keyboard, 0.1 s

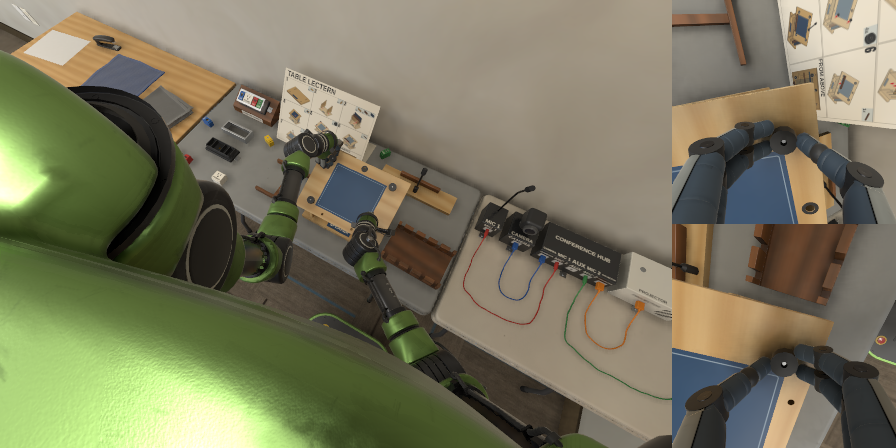R 113 900 380, 17 94 30, -15 33 -93, 22, tips 0 -21 146, 12 19 147, -12 19 146. L -14 841 639, 17 94 30, 68 -33 65, 22, tips 0 21 146, 12 -19 146, -12 -19 146. Base. Camera 1792, 0 91 41, 100 0 0

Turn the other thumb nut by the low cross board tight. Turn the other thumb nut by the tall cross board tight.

R> i2 e11 j4 x20 thumb 0 10 -6 index 0 -8 -4 middle 0 -8 -3 L> i2 e11 j3 x21 thumb 0 -12 -5 index 0 10 -3 middle 0 10 -3
